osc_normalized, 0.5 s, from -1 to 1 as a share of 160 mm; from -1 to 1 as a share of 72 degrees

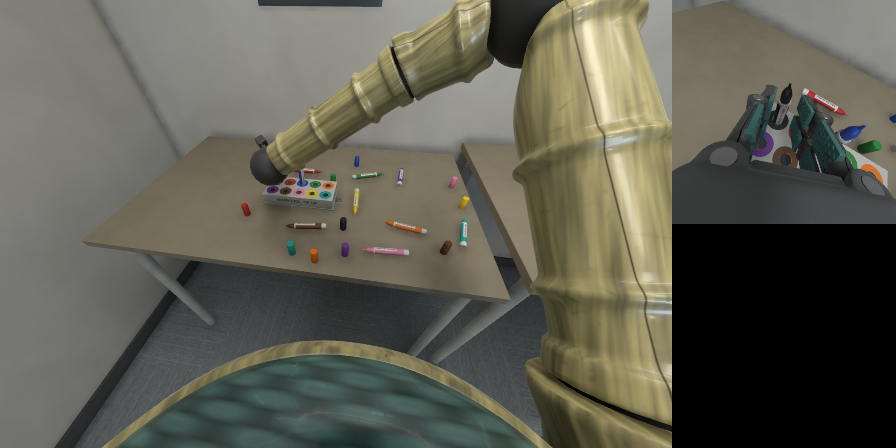R 735 304 115, 78 33 -53, 35 -93 -6, 30. Base. Camera 129 12 518, 68 10 -72, 14 -99 0

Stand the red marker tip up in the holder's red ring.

[0.153, -0.141, 0.286, 0.347, 0.366, -0.210, 0.32, 0.000, 0.000, 0.000]
